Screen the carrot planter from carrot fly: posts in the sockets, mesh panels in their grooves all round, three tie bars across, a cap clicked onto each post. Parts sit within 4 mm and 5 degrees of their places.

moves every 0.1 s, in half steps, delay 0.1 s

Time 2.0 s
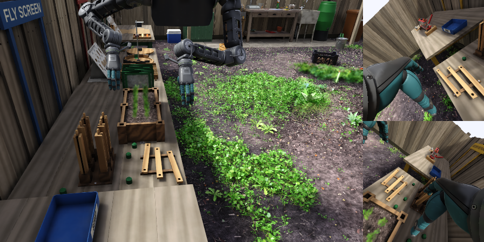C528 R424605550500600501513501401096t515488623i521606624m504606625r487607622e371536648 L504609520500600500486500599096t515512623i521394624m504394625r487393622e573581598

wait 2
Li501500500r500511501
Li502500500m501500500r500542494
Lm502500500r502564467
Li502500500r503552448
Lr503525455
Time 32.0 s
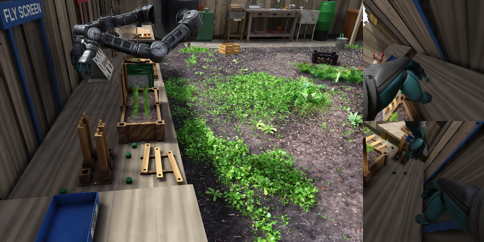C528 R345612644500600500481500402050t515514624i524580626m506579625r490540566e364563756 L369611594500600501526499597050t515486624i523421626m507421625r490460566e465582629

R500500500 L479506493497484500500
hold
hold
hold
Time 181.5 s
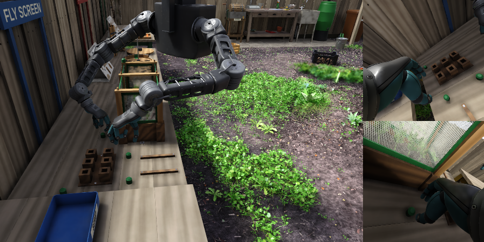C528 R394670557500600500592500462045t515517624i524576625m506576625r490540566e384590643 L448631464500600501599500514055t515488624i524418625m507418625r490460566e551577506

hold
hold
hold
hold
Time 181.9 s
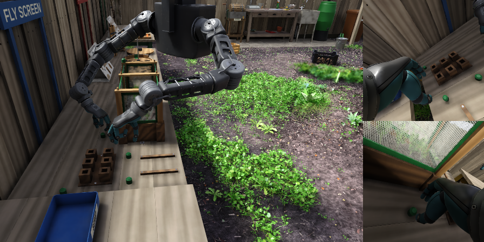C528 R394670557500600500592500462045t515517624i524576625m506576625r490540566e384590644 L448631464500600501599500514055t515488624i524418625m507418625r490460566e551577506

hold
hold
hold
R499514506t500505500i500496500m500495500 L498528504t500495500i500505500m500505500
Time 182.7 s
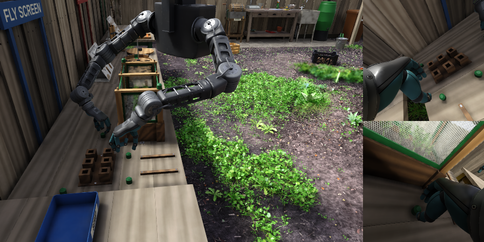C528 R394677558500600500592500462034t515522624i524572625m506571625r490540566e387593643 L447647465500600500599499513044t515483624i524424625m507424625r490460566e548583509

R500534500t500504500i500496500m500495500 L498624501i500505500m500505500
R500520500t500504500i500497501m500495500 L500622500t500496500i500505500m500505500
Rt500505500i500497501m500495500 L500616500i500505500m500505500
Rt500505500i500496500m500495500 L500596500t500496500i500505500m500505500e458532521
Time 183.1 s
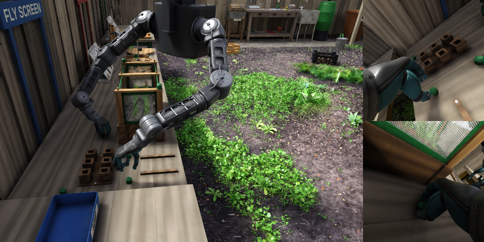C528 R394682558500600500592500462024t515527625i524568626m506564625r490540566e389595641 L447671465500600500599500513033t515479624i524430625m507430625r490460566e540592514

Rt500505500i500494500m500495500 L498572501t500496500i500505500m500505500
Rt500499500i500494500m500500499 L500538497t500496500i500505500m500505500
Ri500494500m500500499 Lt500496500i500506500m500505500
R500500500t500504499i500498499m500497499 Lt500496500i500506500m500506500
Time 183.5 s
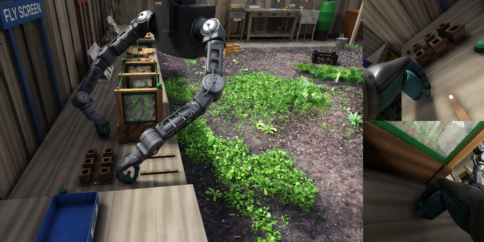C528 R394682558499600500592501462021t515526625i524562626m506563625r490540566e389595641 L447681465500600500599500513023t515475624i524436626m507436626r490460566e535596516

Rt502519495i499494498m499491498r500500499 L500500500t500496500i500506500m500506500
Rt503529490i498490496m499487495r500500497 Lt500501500i500506500m500500499
R500496500t503528490i498489496m499487494 Lt501487497i499506498m499506497r500500499
R500472500500498500500i498488496m500486494r500500497 L500500500t502473491i498510495m499511494r500500497
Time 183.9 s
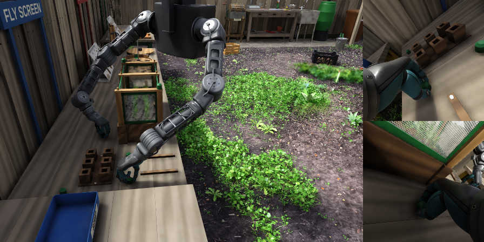C528 R394682558499600500592501462017t515530624i524562625m506562626r490540564e389595641 L447681465500600500599500513020t515475625i524441626m506439625r490460566e535596516

R500444500t502525491r500500497 Lt503467488i497512494m499514494
R498412501500492500500e467462519 Lt502475491i498510496m500511495r500500497
R497392503500488500500r500500497e463452517 L499494498t502475492i498511496m499513495r500500497
R500380503502486499500e464450516 L500474500
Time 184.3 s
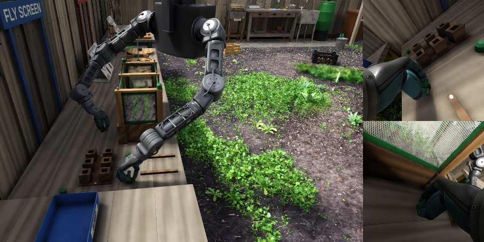C528 R394666558499600500594501466017t515530624i524561625m507562626r490540561e383588645 L447680465500600500599500513017t516472624i524441625m506439625r490459562e535595516

R502380506502486499500t503529489i497487495m499485493r500501497e468454515 L498450501r500500497
R508380514502484499500t503532487i497486495m498483492r500501497e472454520 L497434512
R511382527500482500500t504535485i497484494m498481491e473454527 L494430528r500499497
R517390543500482500500r500501498e473458540 L487430551
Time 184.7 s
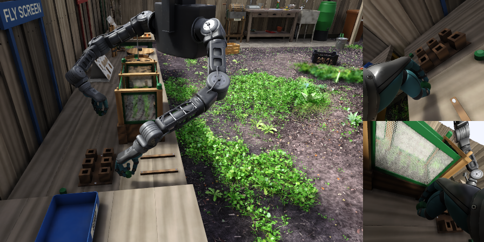C528 R395642561499600500597500477016t516530624i524561625m505562626r490541557e377579649 L446669468500600500599500513016t516472624i525441625m505439626r490459559e542591513

R524398558502484499500e475462548 L481426569
R530408573502484499500t503534485r500502499e478464559 L480422580t502472490i497513495m500515493r500499498
R534414581502484499500 L480420583t503469488i496515494m500516492
R535420585502484499500 L480420583t503466485i496516493m500518491r500499499
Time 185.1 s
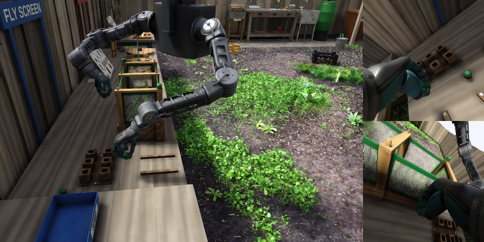C528 R401622574499600499599500488016t516531624i524561625m505562626r490543556e372571661 L443654482500600499599500513016t516471624i524441625m505439625r490458556e550586510

R538420585502486499500 L478420584
R538420585502486499500 L477418583
R536422584502484499500 L477418583t503467486i497517493
R533430576502486499500 L477418583
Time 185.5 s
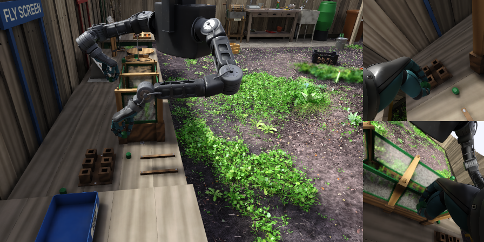C528 R408606591500600500600500498016t516531624i524561625m505562626r490544556e371565674 L438637499500600499599500513016t516471624i523441625m506439625r490457556e552583509

R529442569502488499500 L478418582
R527456566502486499500e502474544 L478418582
R527470563500484500500e504476540 L478418582
R520498548500486500500t501531487i498485494m501483491 L477418583
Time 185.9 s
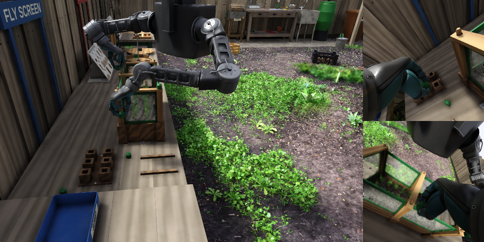C528 R414596604500600499600501508016t516531624i524561625m505562626r490544556e371560683 L434621515500600500599500513016t516471624i523441625m506439625r490457556e547581508

R514522530502488499500t500524491i498489496m501486493 L478420582
R507524512 L479424576e450486492
R503512503 L481432569e451484493
Rt502525491 L484444559
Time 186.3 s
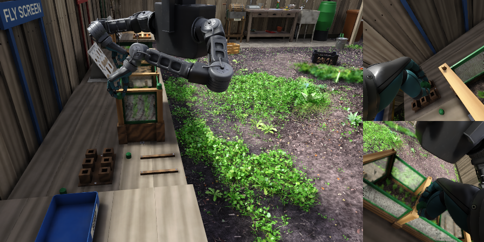C528 R416600608500600500599500513017t514530624i524561625m507562626r490544556e372561686 L430606531500600500599500513016t516471624i523441625m506439625r490457556e538579506

L487454551t501470488i498515494m500516492r500499499
L488462546t500477492i498512496m500513494
L488468546
L489484540t500476492i497511496
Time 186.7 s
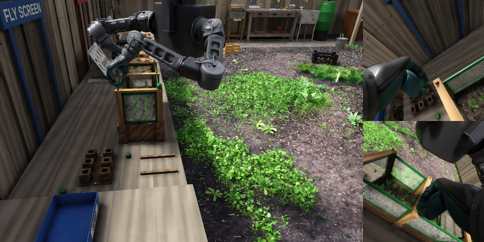C528 R416600608500600500599500513017t514530624i524561625m507562626r490544556e372561686 L427598540500600500599500513016t515472624i524441625m506439625r490456555e529577507

L491502533
L495508519
hold
hold
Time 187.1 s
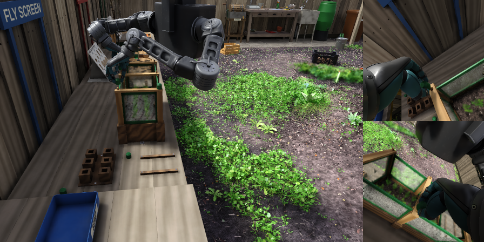C528 R416600608500600500599500513017t514530624i524561625m507562626r490544556e372561686 L426598545500600500599500513017t514472624i524442625m506439625r490456555e526578507

hold
R500512497t503525491m499485492 L496516501499500498500
R499524496497500500500 L494528502496500495500t503475491
R500530497 L494534502
R500526500 L498526501
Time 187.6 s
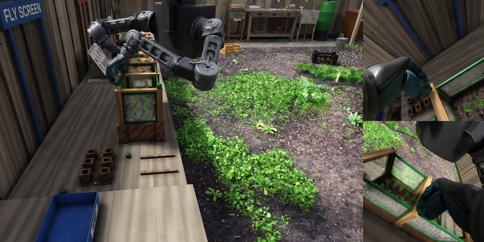C528 R416603607500600499599500513017t515530624i524561625m507562625r490544556e372562686 L425601545502600498599498513017t514472624i524442625m506439625r490456555e525579508

R501524502 L500524500
R503524503 L503522500
R503524503 L503522500
R503528503t504529489i498489496m498484493 L504522502
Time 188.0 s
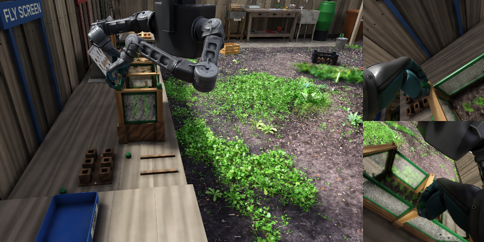C528 R416607608500600499599500513016t515530624i524560625m507562624r490544556e373563687 L425606545502600498599498513016t515472624i524442625m506439625r490456555e527581509

R503526503t504533487i498486495m498485495 L507528502t503472490i498512496m499515494
Rt504536484i498485494m499484494 L508532504t503469488i498513495m499516493
L508530501t504466486i497515494m499517493
Ri497486495 L508526501
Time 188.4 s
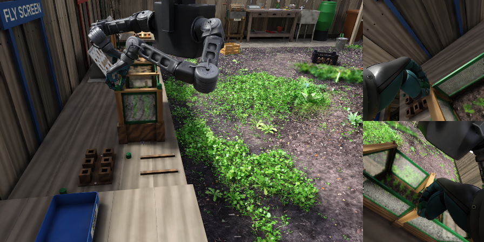C528 R416608608500600498599500513015t516530624i524559624m506561624r490544556e373563687 L424607545501600498599500513015t515471624i524443625m505440624r490456555e527582509

hold
hold
R503516503t501519494i499493498m499491497 L507522499t502482495i499508497m501509497
R501514502t501500500i501500500m500499500 L506518501t501500500i501500500m500501500
R501510502t500498500i501502500m500502500 L504514499t500502500i500498500m500498500
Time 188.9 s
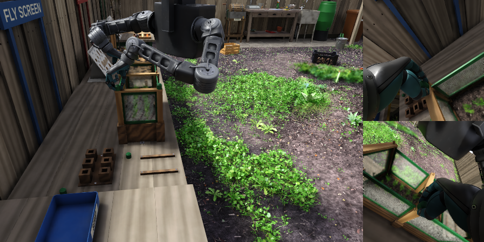C528 R416608608500600498599500513016t516529624i524559624m507561624r490544556e373563687 L424607545501600498599499513015t515472624i523443625m505440625r490456555e527582509

R500506500t500496500i500505500m500504500 L503508500t500504500i500496500m499496500
R500502500t500491499i501513501m500512500r500499502 L502504499t500509500i500486500m500489500r500501503
R499496498t499487500i501519502m500517501r500499505 L499496498t500514500i501479500m501484500r500503506
R500484500t499492500i500520502m500517501r500499505 L502474499t500515500i500477500m501488500r500502507
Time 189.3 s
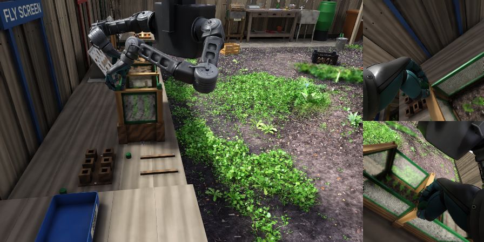C528 R416608608500600499599500513030t516522624i525565624m507569624r490543557e373563686 L425607545502600498599498513028t515477624i523435624m504432625r490457557e526582509

R500470500i499517501m500506501r500499505 L502452499t500507500i500491500m501494500r500502506e490474490
R500466500t500501500i498503500m500499501r500499505 L507448489t500499501i500500501r500501505
R499470498t500501500i499496500r500499504 L510466474t500495501i500504501
R500484500i500493500r500499503 L519498457t500496500r500500502
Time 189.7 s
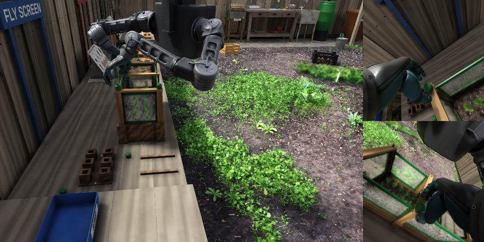C528 R416602607500600499599500513049t515517624i524582625m507578625r490541563e372562686 L425599544502600498599498513049t515486624i524422625m506423625r490460564e526577507

R500494500r500499502 L524528440
L530550422i500501500
L535562410501500502500m501500500
L537572406
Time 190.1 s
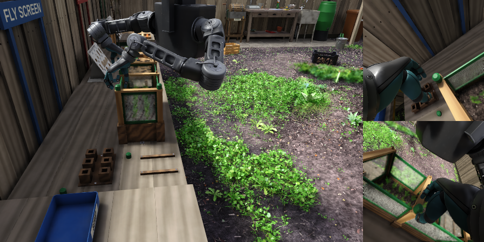C528 R416601607500600499599500513045t515517624i524576625m507577626r490540566e372562686 L430605531502600498599498513044t515483624i524423625m506423625r490460566e539578506

L537578412
L530590425
L522602441501498502500
L514614463e527522514
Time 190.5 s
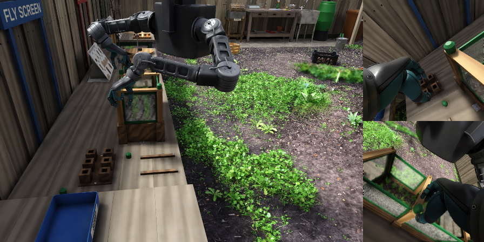C528 R416601607500600499599500513045t515517624i524576625m507577626r490540566e372562686 L437621514502600499599498513044t515483624i524424625m507423625r490460566e551581508

L508618478
L502622490500500503500
L500624497
L501620502
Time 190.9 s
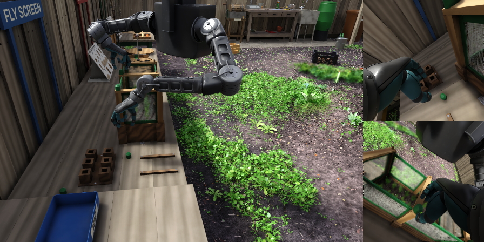C528 R416601607500600499599500513045t515517624i524576625m507577626r490540566e372562686 L438645510500600500599500514044t515483624i524424625m507423625r490460566e552588512

L500612503
R500500500 L498592501
L500566500501500502500
L500534497
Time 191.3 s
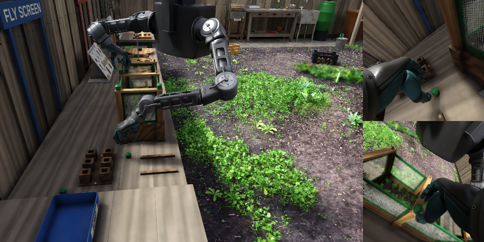C528 R416601607500600499599500513045t515517624i524576625m507577626r490540566e372562686 L438666510500600500599500514044t515483624i524424625m507423625r490460566e550595516

hold
hold
hold
hold
R497488500500508500500 L501514502499500498500t500496500i500505500m500504500
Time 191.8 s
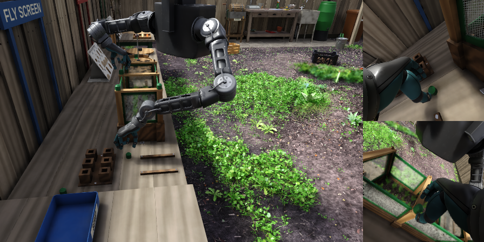C528 R416601607500600499599500513045t515517624i524576625m507577626r490540566e372562686 L439669510500600500599500514044t515483624i524424625m507423625r490460566e549595516

R492476499500518500500 L500528503
R479468499500528500500 L500544503t500496500i500505500m500504500
R466470496500534500500 L498548501t500496500i500505500m500504500
R452478495500538500500 L500544500i500505500m500504500
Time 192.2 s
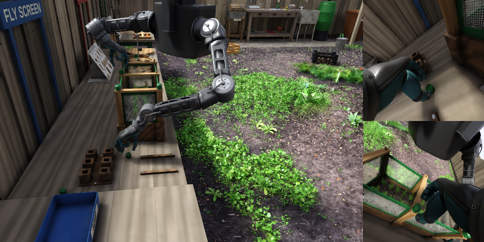C528 R412595607500600499600500496045t515517624i524576625m507577626r490540566e373559690 L439676510500600500599500514035t515479624i524430625m507428625r490460566e548598518

R442488495499540498500 L500534500t500497500i500505500m500504500
R434496494499540498500 L500518500t500496500i500505500m500504500
R431500494500540500500 Li500505500m500504500
R430500492500538500500 L500500500t500496500i500505500m500504500
